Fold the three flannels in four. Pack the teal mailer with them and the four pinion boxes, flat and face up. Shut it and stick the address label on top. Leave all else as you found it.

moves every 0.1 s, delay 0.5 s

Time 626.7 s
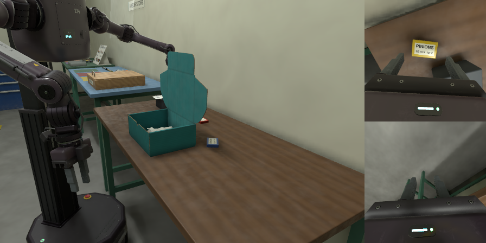C520 R428608402512599491526505596040e359495401 L493598667519598503512500401094e413501652

L498511500500500500500
L498509500500500500497
L499508500
L499506499
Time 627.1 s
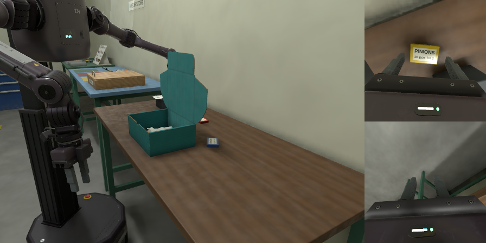C520 R428608402512599491526505596040e359495401 L496607667518598502511500401091e417509648

hold
hold
L499499500500500500495
L499499500
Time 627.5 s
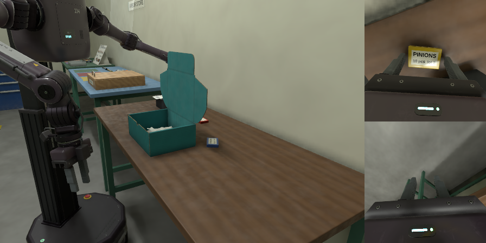C520 R428608402512599491526505596040e359495401 L496613667519598502510500401088e418513645

L498499499500500500495
hold
L499499500500500500495
hold
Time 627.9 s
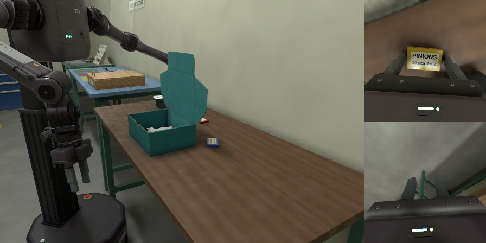C520 R428608402512599491526505596040e359495401 L496615667519598502510500401088e419514645

L499499500500500500495
hold
L498499499
hold
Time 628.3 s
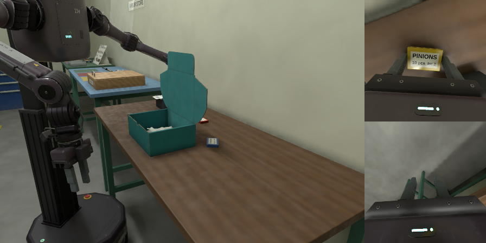C520 R428608402512599491526505596040e359495401 L496615667519598502510500401078e419514645

hold
hold
L498491499
L498483499
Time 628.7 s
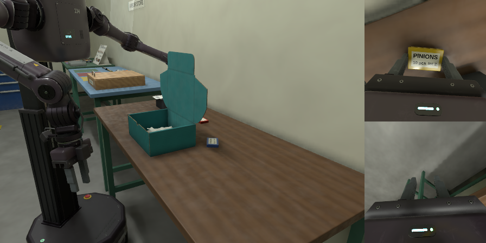C520 R428608402512599491526505596040e359495401 L496615667519598502510500401075e420514644

L497476500
L497471499
L496470498
L496471497
L492472494500499500500
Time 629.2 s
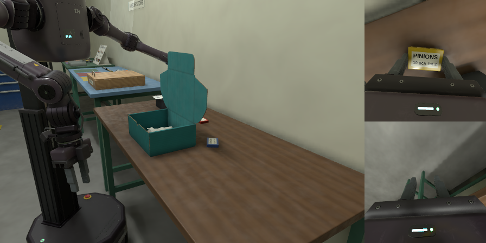C520 R428608402512599491526505596040e359495401 L496614667519598502510500401075e419513645

L489471491
L484471485500498499500
L481473479500498499500
L477478474500498500500
